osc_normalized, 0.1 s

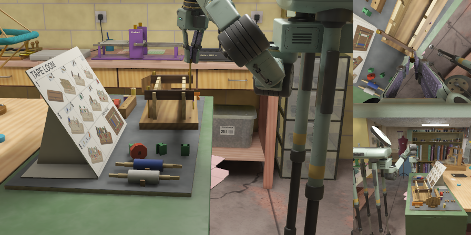R 486 -16 1098, 7 -9 -99, -83 -57 -1, 10. Base. Camera 400 1306 1306, 9 -95 -29, -100 -10 0

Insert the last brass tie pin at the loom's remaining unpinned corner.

[0.000, 0.000, -0.049, 0.000, 0.000, 0.000, 0.89, 0.000, 0.000, 0.000]
